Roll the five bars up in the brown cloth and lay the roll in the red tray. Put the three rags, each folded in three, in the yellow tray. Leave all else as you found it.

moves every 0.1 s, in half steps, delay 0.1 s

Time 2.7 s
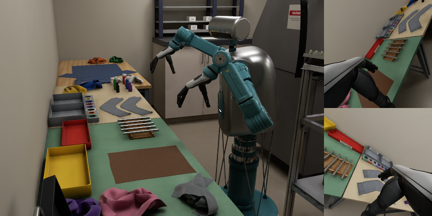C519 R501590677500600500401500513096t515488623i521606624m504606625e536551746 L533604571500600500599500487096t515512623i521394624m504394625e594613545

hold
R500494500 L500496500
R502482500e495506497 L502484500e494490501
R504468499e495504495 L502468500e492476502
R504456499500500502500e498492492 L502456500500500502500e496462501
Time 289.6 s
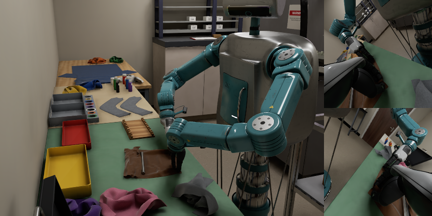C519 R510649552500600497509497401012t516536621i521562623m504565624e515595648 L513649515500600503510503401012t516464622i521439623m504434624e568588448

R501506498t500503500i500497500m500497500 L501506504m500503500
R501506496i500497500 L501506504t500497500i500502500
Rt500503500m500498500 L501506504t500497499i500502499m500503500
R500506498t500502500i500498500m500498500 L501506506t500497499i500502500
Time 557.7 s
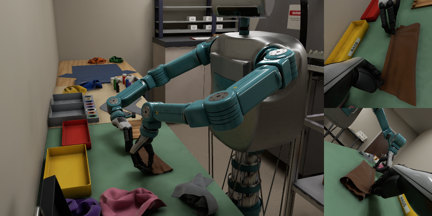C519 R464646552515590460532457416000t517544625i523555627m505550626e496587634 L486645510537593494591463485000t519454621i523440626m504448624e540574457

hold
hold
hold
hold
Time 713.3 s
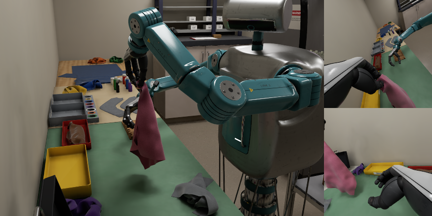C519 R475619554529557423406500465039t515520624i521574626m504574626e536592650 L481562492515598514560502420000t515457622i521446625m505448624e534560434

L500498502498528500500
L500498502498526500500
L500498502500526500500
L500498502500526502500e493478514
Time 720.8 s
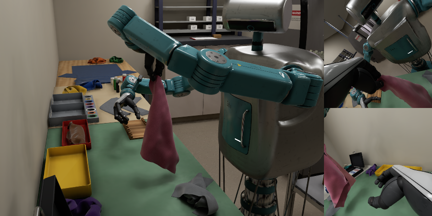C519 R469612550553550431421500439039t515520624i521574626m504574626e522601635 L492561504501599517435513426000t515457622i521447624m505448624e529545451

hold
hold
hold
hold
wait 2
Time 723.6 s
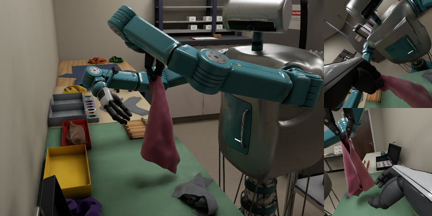C519 R468599520575566494492500400039t515520624i521574626m504574626e493579580 L492561504501599517435513426000t515457622i521447624m505448624e529545451

R513494478500482502500
R507496488500490502500
hold
R500500500500498500500
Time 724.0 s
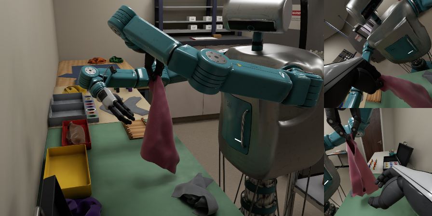C519 R471598515574567505506500400039t515520624i521574626m504574626e493573569 L492560503501599517435513426000t515457622i521447624m505448624e529545451

hold
hold
hold
hold
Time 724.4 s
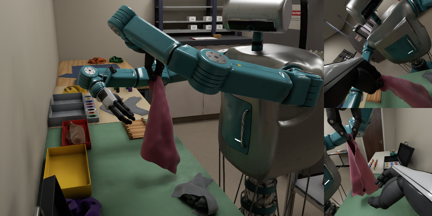C519 R471598515574567506507500400039t515520624i521574626m504574626e494572568 L492560504501599517435513426000t515457622i521447624m505448624e529545451

R502500500500504498500
R504502501499508496500t501501500i500498500m500499500
R508504506499514494500e497540556
R514506507498522490500t500503500i500497500m500497500e500550578
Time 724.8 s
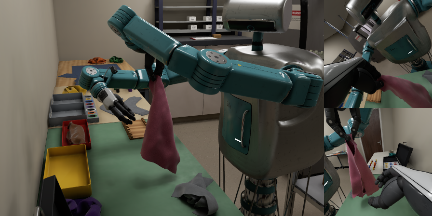C519 R471598515575566502503500400038t515520624i521573626m504574625e493575571 L492560503501599517435513426000t515457622i521447624m505448624e529545451

R521508509497528486500t500505499i500497499
R523508511498532484500t500502500i500497500m500498500
R523508511498534484500t500502500i500497500
R523508509497532486500t501507499i500494499m500497499
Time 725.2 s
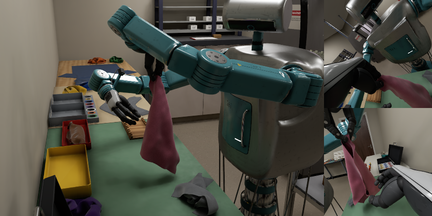C519 R476599516580558485482500402032t515524624i521570625m504571625e494586588 L492561504501599517435513426000t515457622i521447624m505448624e529545451

R522508507497528488500t500499500i500499500m500499500
R522508505497524488500t500504499i500497499m500497499
R521510501498516492500t499499501i500502501m500498501
R520510497499508496500t500503500i500498500m500499500
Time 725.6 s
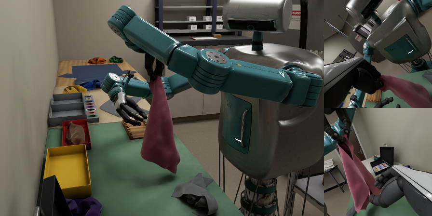C519 R481601517580551468463500407026t515527624i521566625m504569625e500596601 L492560504501599517435513426000t515457622i521447624m505448624e529545451

R519510493t501507499i500495499m500498499
R519512491t500499500i500501500m501500500
R517512492m500500501
R517512494m500501501
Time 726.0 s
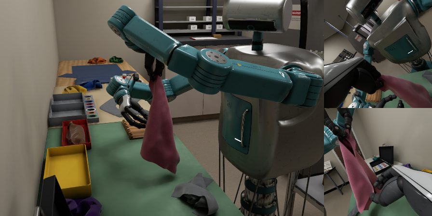C519 R485603516580551467461500408022t516529624i521565625m504568625e502599604 L492560504501599517435513426000t515457622i521447624m505448624e529545451

R519512493
R519510491
R515510492
R513510495
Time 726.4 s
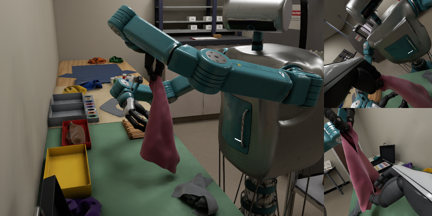C519 R489605514580551467461500408027t515526624i521568625m504568626e504601605 L492560504501599517435513426000t515457622i521447624m505448624e529545451

R509506496
R506504499
hold
R500500500
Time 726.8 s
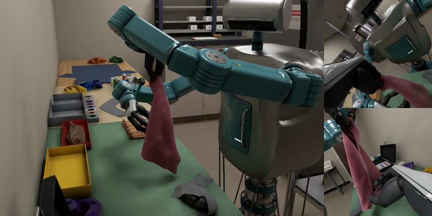C519 R491607513580550467461500408027t515526624i521568625m504568626e505603605 L492560504501599517435513426000t515457622i521447624m505448624e529545451

hold
hold
hold
hold
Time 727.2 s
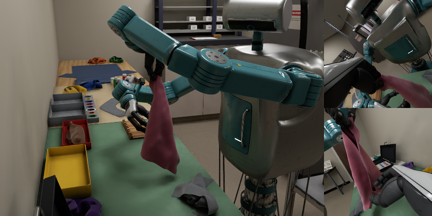C519 R490607513580550467461500408027t515526624i521568625m504568626e505603605 L492560504501599517435513426000t515457622i521447624m505448624e529545451

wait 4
R498500500
R494498501
R487494505
R480492509
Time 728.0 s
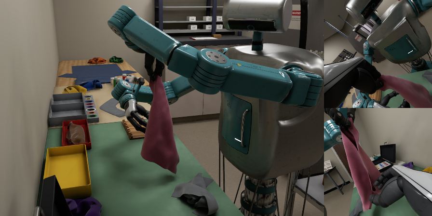C519 R490606514580551467461500408027t515526624i521568625m504568626e504602605 L492560504501599517435513426000t515457622i521447624m505448624e529545451

R476490510
R478488509
R481482507
R488476503e490482500
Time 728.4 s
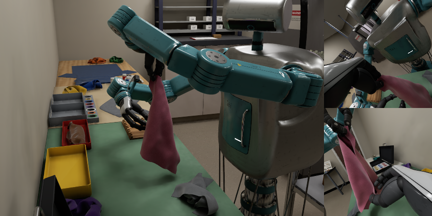C519 R485604516580550467461500408027t515526624i521568625m504568626e503600604 L492561504501599517435513426000t515457622i521447624m505448624e529545451

R496472499
R500470498
R503470497
R505472495
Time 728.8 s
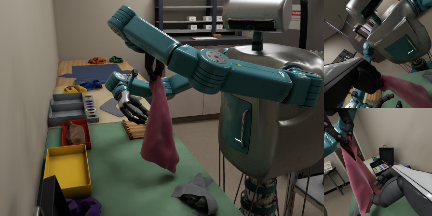C519 R484598516580551467461500408027t515526624i521568625m504568626e501597604 L492560504501599517435513426000t515457622i521447624m505448624e529545451

R511482493
R515490492
R517496494
R519498493
